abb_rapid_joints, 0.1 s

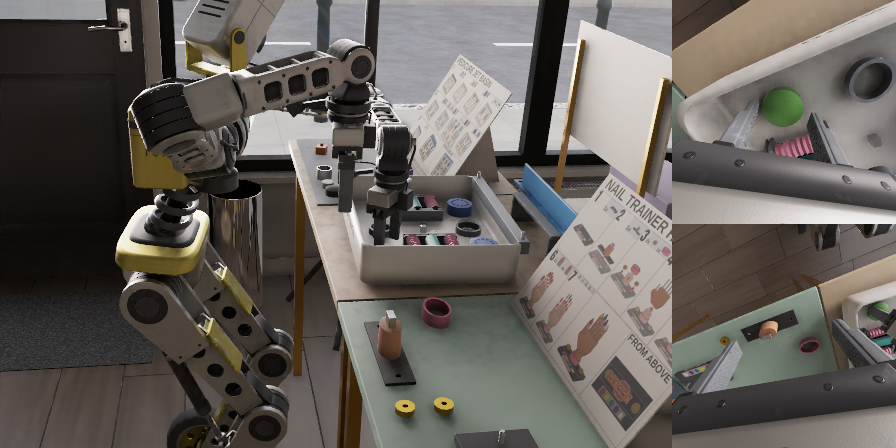R joints 11 117 14 116 -55 100 -150, 295 -360 265, 0 0 -100, 0 100 0, 110. L joints 86 -5 -87 79 85 -93 55, 392 -110 59, 0 0 -100, 50 87 0, 60. Torso joints 342. Base. Camera 260 -1531 740, 2 91 -42, 100 0 4
T_ROB_R: MoveAbsJ [11.1,116.7,14.2,116.1,-54.5,99.6,-150.1], vmax, fine, tool0;
T_ROB_R: g_MoveTo 110.0;
T_ROB_L: MoveAbsJ [85.8,-5.3,-86.5,79.2,85.1,-92.8,54.5], vmax, fine, tool0;
T_ROB_L: g_MoveTo 59.9;
Set_torso [341.6];
Set_base [0.0,0.0,0.0];

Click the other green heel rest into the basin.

T_ROB_R: MoveAbsJ [11.2,116.4,13.8,116.6,-54.9,99.3,-149.8], vmax, fine, tool0;
T_ROB_L: MoveAbsJ [88.4,-1.6,-83.8,83.9,87.8,-96.0,55.5], vmax, fine, tool0;
Set_torso [344.9];
